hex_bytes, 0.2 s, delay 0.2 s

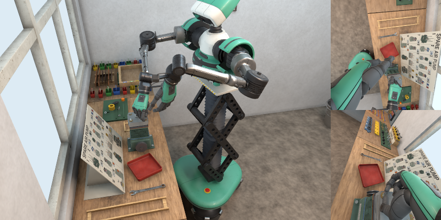R -142 861 1190, 0 100 0, -28 0 -96, 2, tips 17 35 106, 19 58 108, 6 45 63, -10 43 56, -22 41 51. L -77 607 1010, -64 41 65, -24 -91 34, 10, tips 69 -88 87, 29 -109 120, 5 -116 127, -18 -110 121, -41 -93 104. Base. Camera 1057, -2 56 83, 100 4 0

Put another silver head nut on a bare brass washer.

8047F47FE7F880283DFFF80E8077FB8027F47F9800800800800800800800800800800800800800800800E63800800800800800800800800800800800800800800800800800800
